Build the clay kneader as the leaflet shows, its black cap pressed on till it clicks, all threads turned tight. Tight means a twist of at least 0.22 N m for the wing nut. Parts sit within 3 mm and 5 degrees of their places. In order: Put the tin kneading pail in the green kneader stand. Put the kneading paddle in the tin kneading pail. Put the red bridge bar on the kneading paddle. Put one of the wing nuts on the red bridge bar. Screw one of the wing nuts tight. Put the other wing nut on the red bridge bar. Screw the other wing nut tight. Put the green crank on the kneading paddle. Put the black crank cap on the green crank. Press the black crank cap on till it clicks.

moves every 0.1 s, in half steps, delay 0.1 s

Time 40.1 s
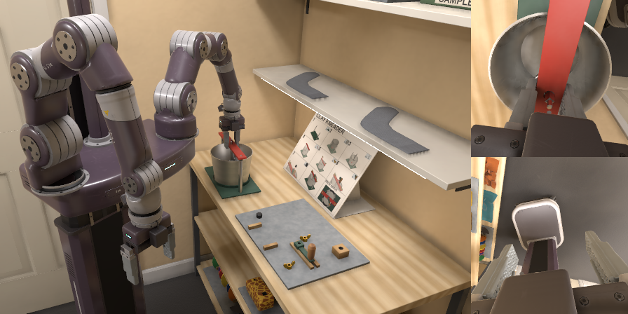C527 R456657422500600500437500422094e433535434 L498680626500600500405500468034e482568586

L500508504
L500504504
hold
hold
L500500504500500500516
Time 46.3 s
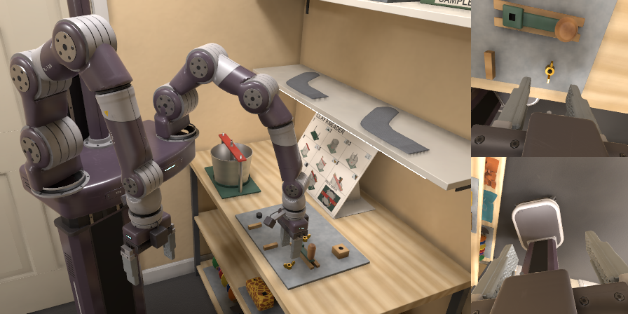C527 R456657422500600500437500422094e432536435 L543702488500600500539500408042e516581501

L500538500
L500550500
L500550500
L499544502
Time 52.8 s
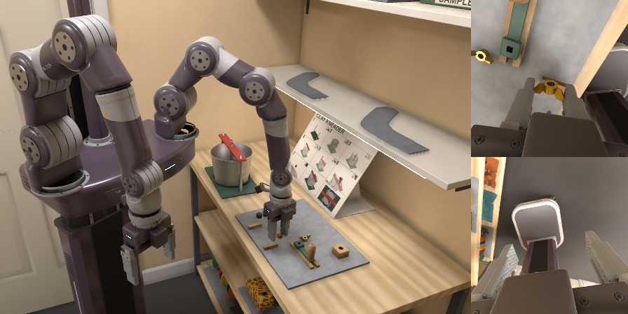C527 R456657422500600500437500422094e432536435 L537702509500600500416500446040e515578515

hold
L498496499
hold
hold
L505498512501514498500
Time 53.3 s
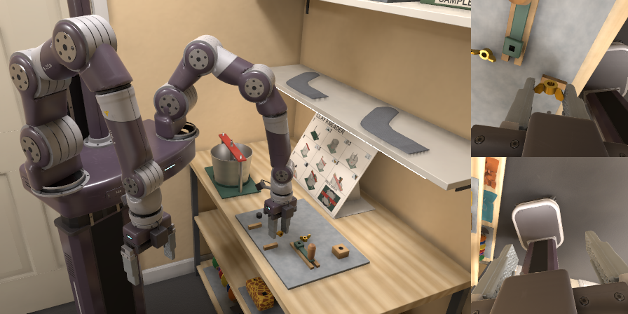C527 R456657422500600500437500422094e432536435 L537701509500600500416500446040e515577515

L516496525501532498500
L528496541500556500500
L536496555500574500500
L540494564500582500500
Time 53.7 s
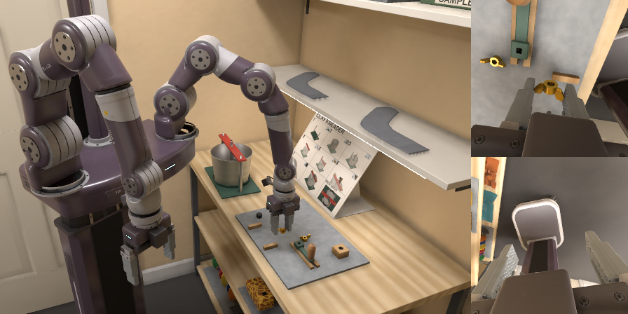C527 R456657422500600500437500422094e432536435 L542700516500600500403500476040e518578521

L542494565501584498500
L542494565503586499500
L543494563503586499500
L543494563501586498500
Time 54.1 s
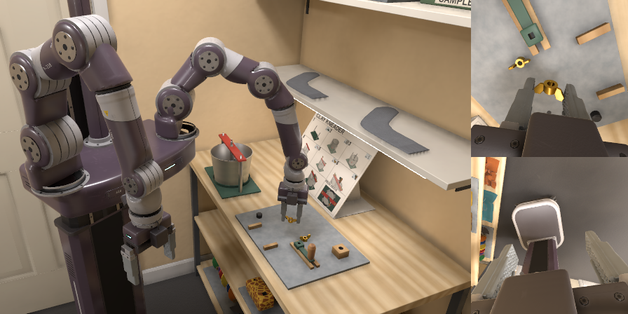C527 R456657422500600500437500422094e432536435 L551700530500600500408500539040e521580531

L541494562501586498500
L537494557501576498500
L532494550501566498500
L521496532501546498500
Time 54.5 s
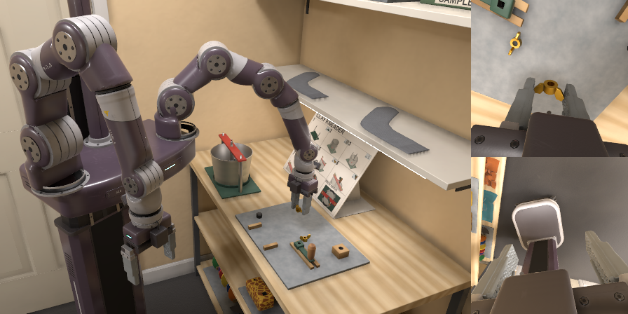C527 R456657422500600500437500422094e432536435 L561699543500600499447501585040e524583539

L511496518500528500500
L502496508
L501498503501504498500
hold
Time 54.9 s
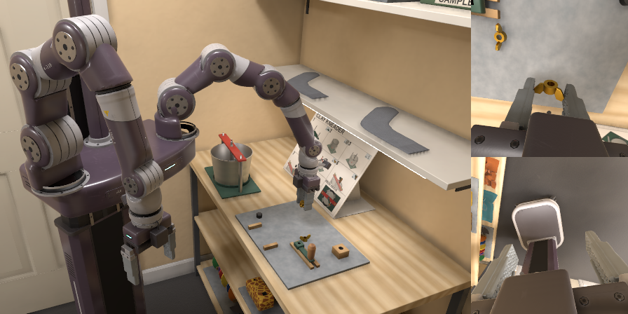C527 R456657422500600500437500422094e432536435 L563699547500600499464501593040e524584540

L498496499
hold
L498500499502498492500
L498504499504498481500
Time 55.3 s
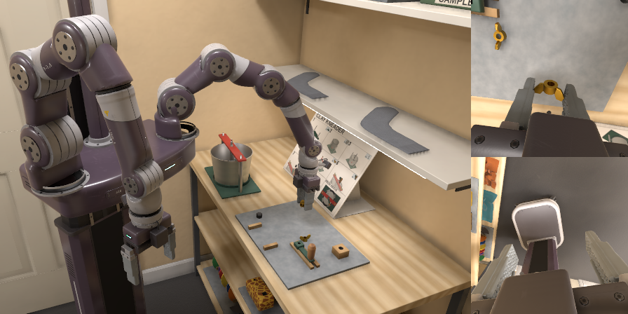C527 R456657422500600500437500422094e432536435 L564699547502600500464501593040e524583540

L497504498505500471500
L497504501506500464500e469496494
L499504502508500465500
Re506496497 L500504500508500465500e469512494
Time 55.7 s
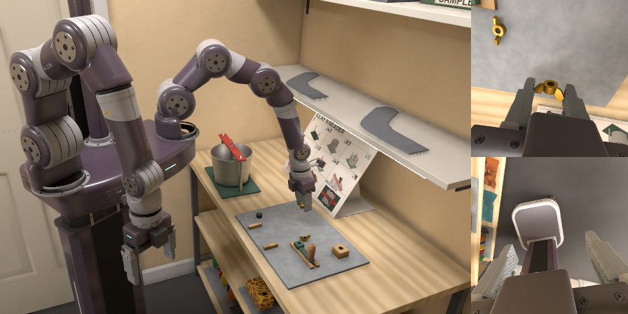C527 R456657422500600500437500422094e432536435 L564701547524597504464505593040e518582539

L499504497506500464500
L498506499507500463500
L498508499507500463500
L500508500507500463500
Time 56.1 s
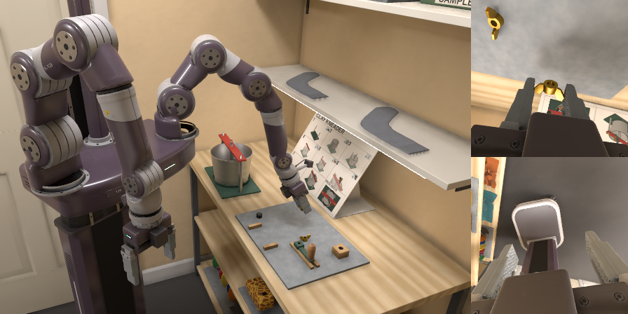C527 R456657422500600500437500422094e433535434 L564702547549587509466509594040e513587538

L500510500506500464500
L500514500506500464500
L502514501507500463500
L500512500507500463500
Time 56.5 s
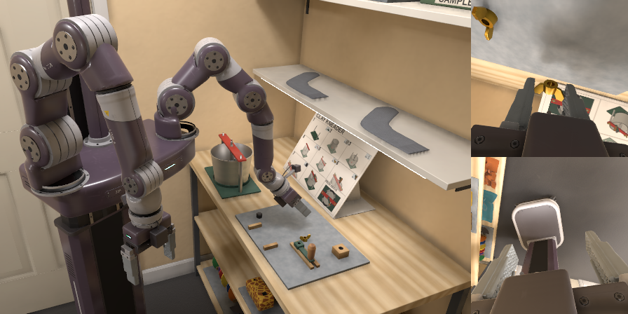C527 R456657422500600500437500422094e433535434 L565705547570570513469514594040e510598537

L498512499507500463500
L498514499506500464500
L496518500506500469500
L497520501504500477500
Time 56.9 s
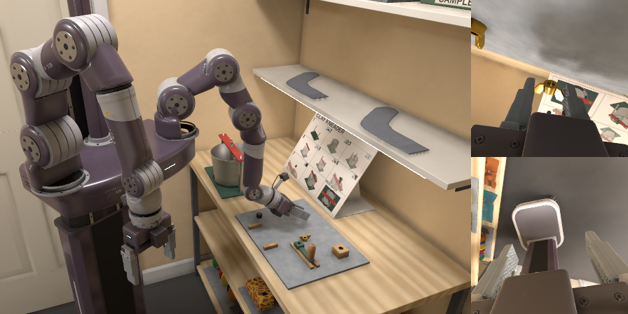C527 R456657422500600500437500422094e433535434 L565709547586548516473517595040e507614537

L496520500502500488500
L497516498
L498506499
hold
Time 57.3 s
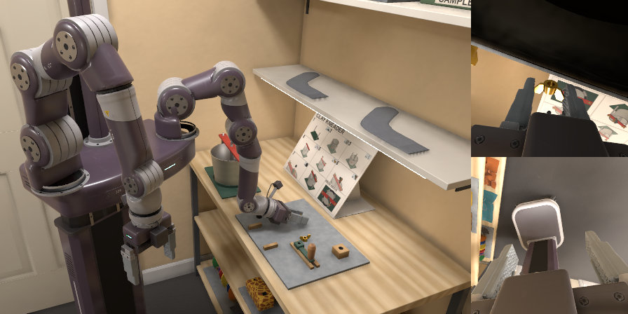C527 R456657422500600500437500422094e433535434 L565713547590541516475517595040e505621536

hold
L497498501500500500510
L497498501500500500508
hold
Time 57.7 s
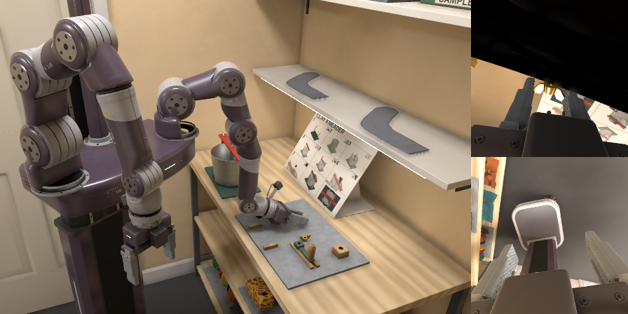C527 R456657422500600500437500422094e433535434 L565713547590541516475517595049e505620537

hold
L498498499
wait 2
L488494498
L477486496
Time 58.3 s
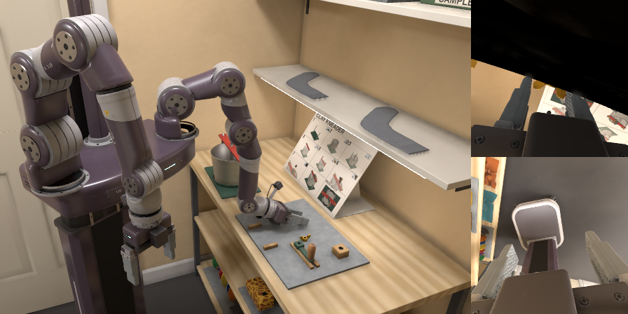C527 R456657422500600500437500422094e433535434 L564713547590541516475517595048e505620536

L471478495499500506500
L471472495497500514500
L488468498494500522500
L506468501495500529500
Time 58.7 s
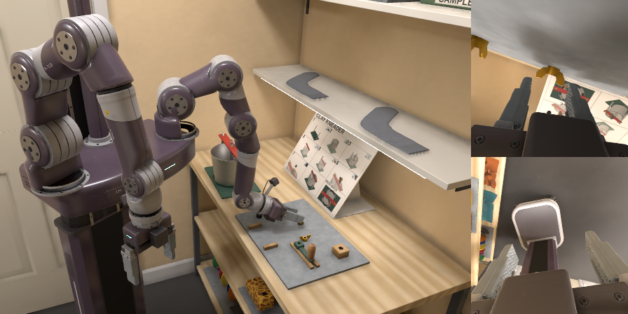C527 R456657422500600500437500422094e433535434 L559708546586548516473517595048e506609537

L514470503495500534500
L516470504493500533500
L516472504493500533500
L512474502495500534500
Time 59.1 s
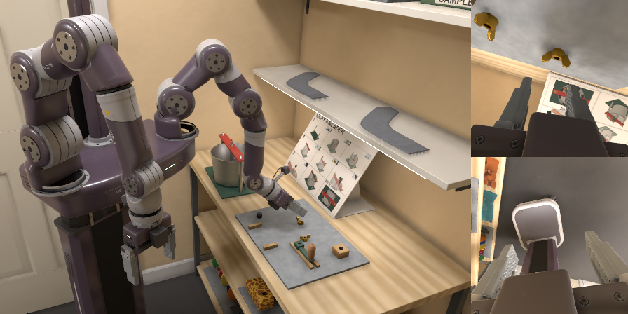C527 R456657422500600500437500422094e433535434 L562702547572568513470514594048e509592537

L509478500495500534500
L506484501493500533500
L502488501492500535500
Re499500502 L497492501494500536500e529470505
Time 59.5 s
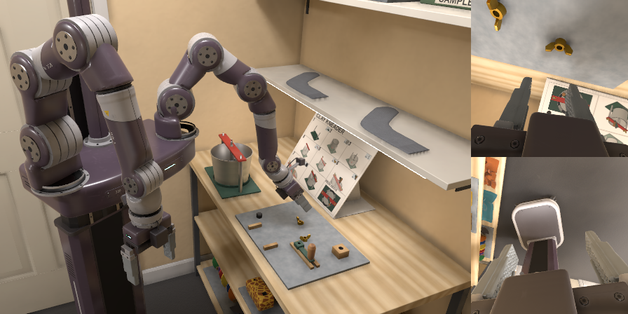C527 R456657422500600500437500422094e433535434 L564698547552585509466510594048e512582538

L497492501495500534500
L498492499493500533500
L497492501493500533500
L496490500493500533500
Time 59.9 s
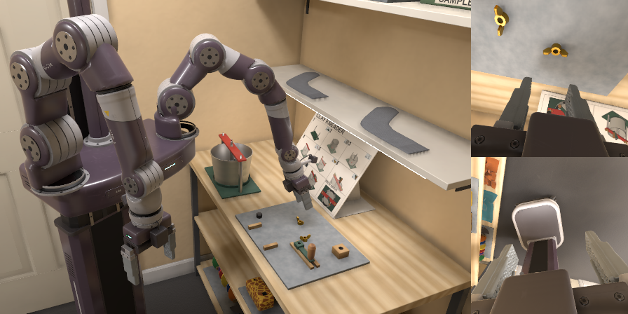C527 R456657422500600500437500422094e433535435 L564697547529596505464506593048e518579539

L494490499493500533500
L496490500494500531500
L496492500496500523500
L496494500497500517500
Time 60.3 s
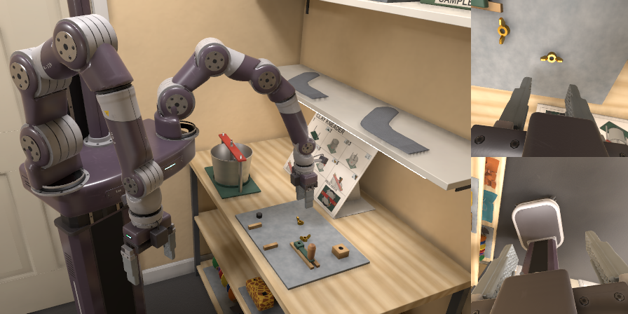C527 R456657422500600500437500422094e433535435 L564695547505600501464501593048e522580540

L496494500
hold
hold
hold
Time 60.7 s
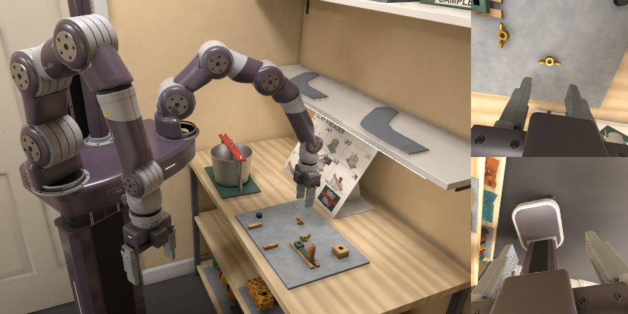C527 R456657422500600500437500422094e433535435 L563695547500600500464500593048e523581540

L498500499500488500500
L497502498500472500500
L495504497500452500500
L494506499500434500500
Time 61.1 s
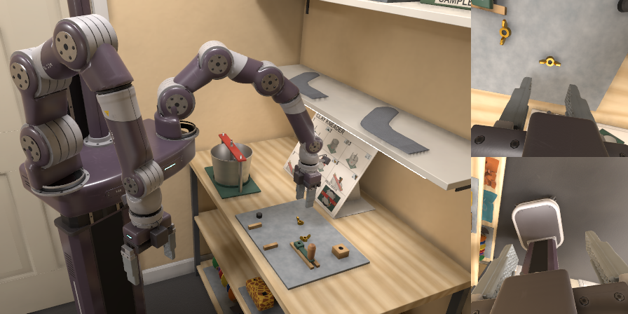C527 R456657422500600500437500422094e433535435 L563696547500600500450500587048e523581540

L494508499501426498500
L493508496501422498500
L493508496500422500500
L495508497500422500500
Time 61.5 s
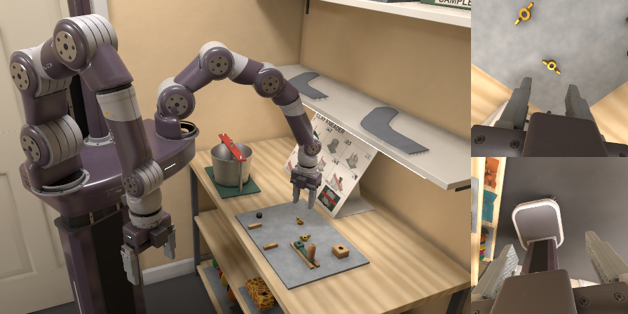C527 R456657422500600500437500422094e433535435 L562698546500600500411500545048e524583540

L495508497500422500500
L492506498500424500500
L492506498500432500500
L495504497501444498500
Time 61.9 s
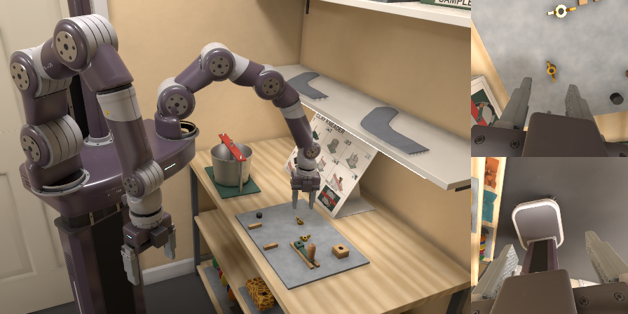C527 R456657422500600500437500422094e433535435 L561700546500600500401500488048e524584540

L497502498501460498500
L497500498500476500500
hold
L497498501500498500500
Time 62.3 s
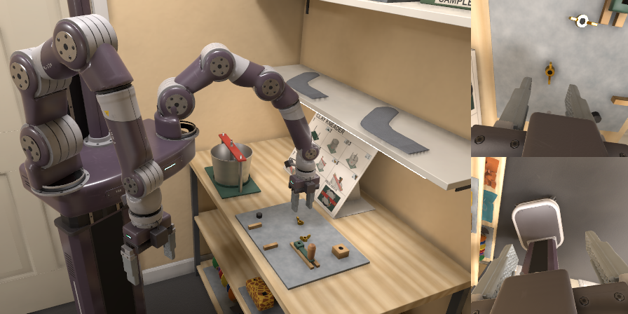C527 R456657422500600500437500422094e433535435 L561701545500600500408500462048e524584539

hold
hold
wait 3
L497496498
hold
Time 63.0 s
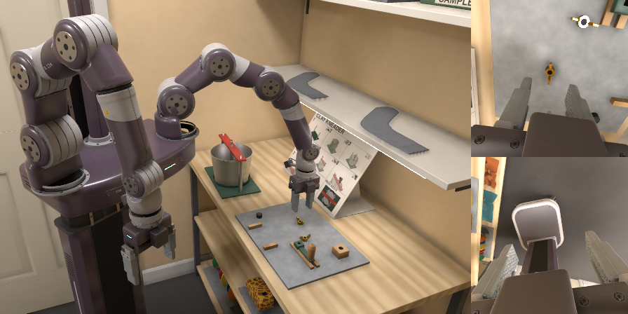C527 R456657422500600500437500422094e433535435 L561701545500600500408500462048e524584539

hold
L498498499
hold
L497504501500500500484
L497514501500498500500
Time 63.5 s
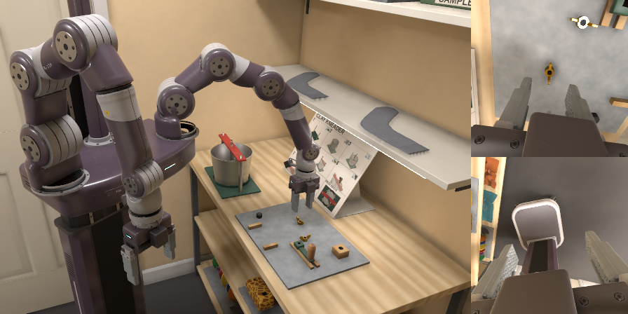C527 R456657422500600500437500422094e433535435 L561701545500600500408500462048e524585539

L497528501500494500500
L497542501500492500500
L497550501501490498500
L497548501501490498500
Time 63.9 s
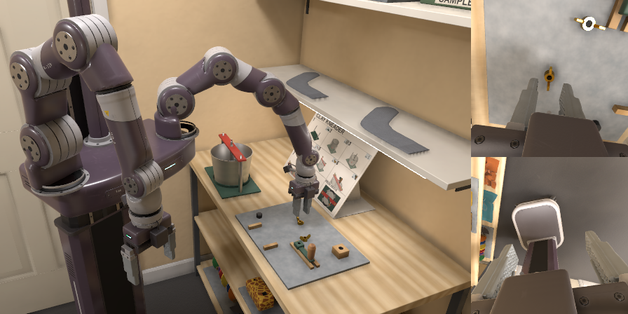C527 R456657422500600500437500422094e433535435 L561709545499600500410499457032e525593540

L496538500498494499500
L497522498499496497500
L498510499
hold
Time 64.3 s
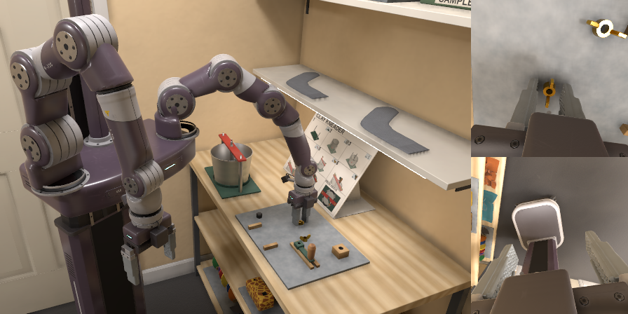C527 R456657422500600500437500422094e433535435 L561717545500600500412500453032e526599540

hold
L497498501
hold
L498498499500500500468
hold
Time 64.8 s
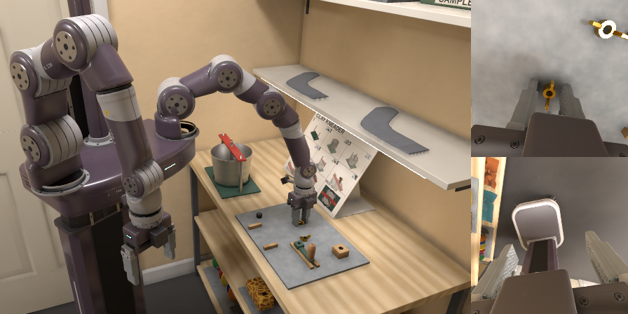C527 R456657422500600500437500422094e433535435 L561717545500600500412500453030e526599540

hold
hold
L497490501500498500500
L495478502
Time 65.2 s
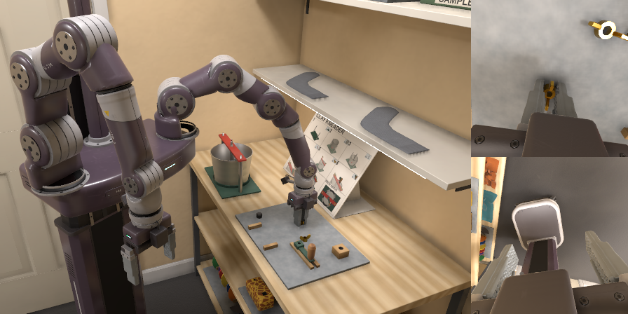C527 R456657422500600500437500422094e433535435 L561717545500600500412500453017e526599540

L487466511500482500500
L472458525500456500500
L458454538500434500500
L451452546500424500500
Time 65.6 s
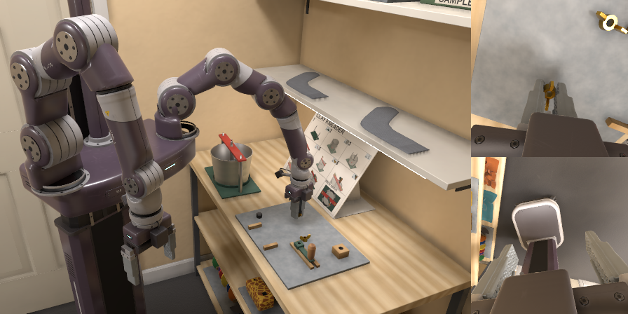C527 R456657422500600500437500422094e433535435 L556708551501600500430501428017e523589543

L449450549499418502500
L449450549499416502500e464454530
L450452548501418503500
L448452547501418503500
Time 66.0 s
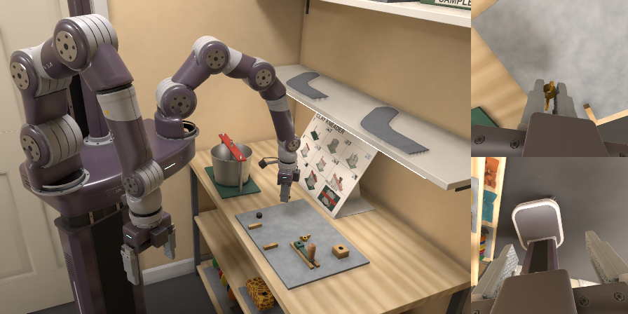C527 R456657422500600500437500422094e433535434 L545698562500600500486500401017e516578551

L447450548500416500500
L447450548500416500500
L449452549501416503500
L449452549501416503500
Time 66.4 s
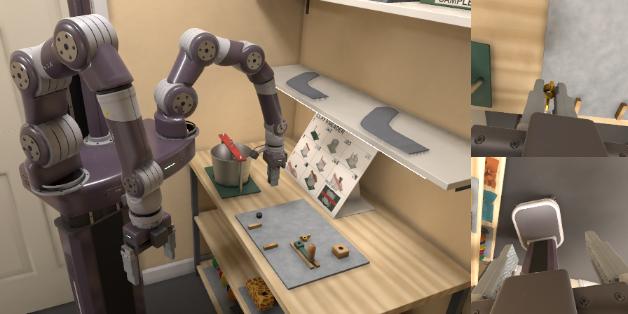C527 R456657422500600500437500422094e433535434 L534687572500600500548500412017e507567557

L449452549500418500500
L447452548500418500500
L447450548499416502500
L449450549501416503500
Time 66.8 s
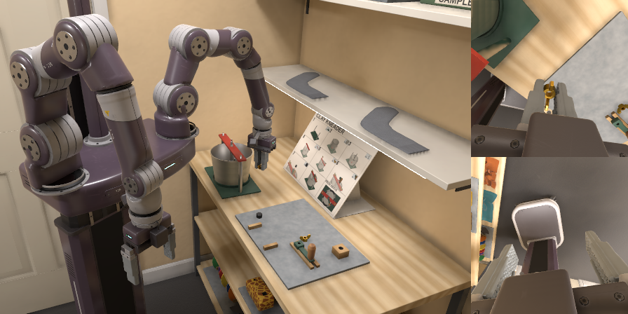C527 R456657422500600500437500422094e433535434 L523677584501600500591499459017e497558562

L449458549501418503500
L449466549502416501500
L450476548500416500500
L450486548500418500500
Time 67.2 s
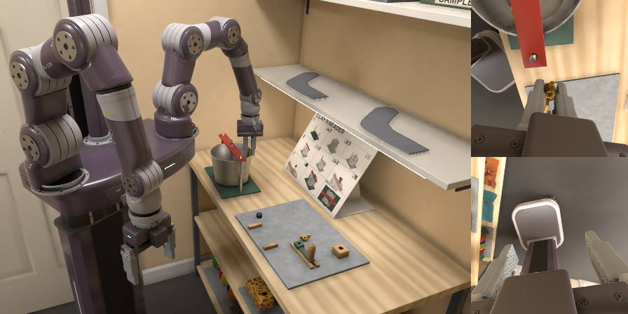C527 R456657422500600500437500422094e433535434 L513669594501600500598499521017e489552566

L453496542501426503500
L462502536501440503500
L475508525502460501500
L489514512502480501500
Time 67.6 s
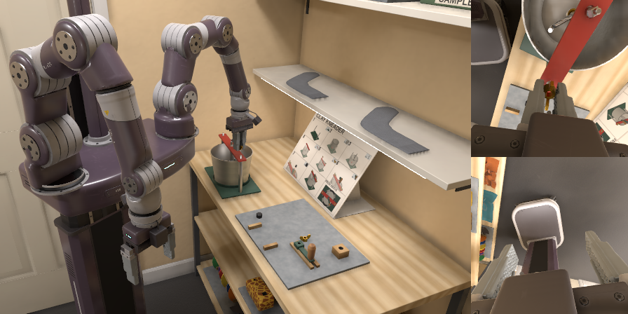C527 R456657422500600500437500422094e433535434 L505670602500600500579500562017e485554571

L496512503
L498504499501498498500
hold
hold
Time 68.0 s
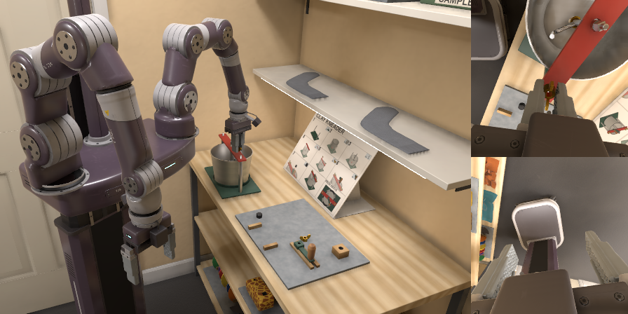C527 R456657422500600500437500422094e433535434 L504672603500600500576500565017e485555572

hold
hold
hold
L501498498
hold
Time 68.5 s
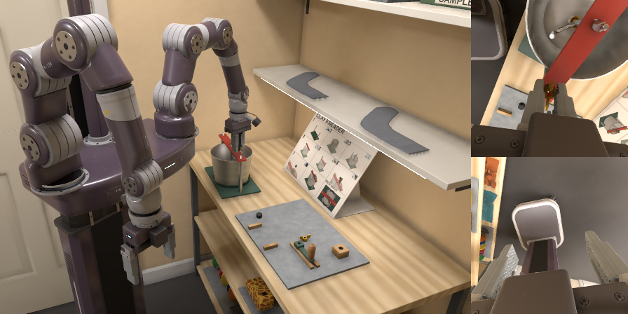C527 R456657422500600500437500422094e433535434 L505672603500600500576500565017e485555572

L499498497
hold
hold
L505500491
L511504481
